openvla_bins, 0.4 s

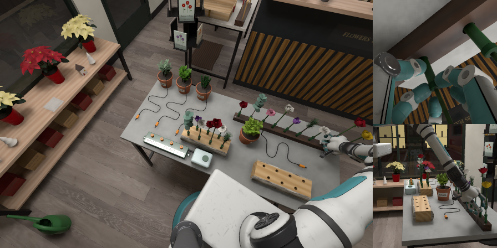R 830 103 976, 23 -10 97, 31 -93 -17, 42, tips 0 -31 147, 12 -3 143, 17 23 147, -17 23 147, -12 -3 143. Base. Camera 994, 0 -47 -88

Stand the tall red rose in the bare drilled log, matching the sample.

127 121 115 128 128 128 69 128 128 128 128 128 128 128 128 128 128 128 128 128 128 128 128 128 128
